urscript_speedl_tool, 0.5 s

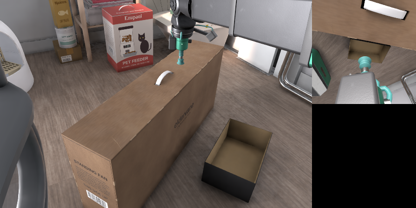R 83 367 744, 1 100 2, 8 -2 100, 40. Camera 839, 0 59 81, 100 0 0

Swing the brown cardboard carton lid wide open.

speedl(in_tool([-0.023, 0.052, 0.102, 0.03, 0.01, 0.73]), a=5)
rq_move(0)
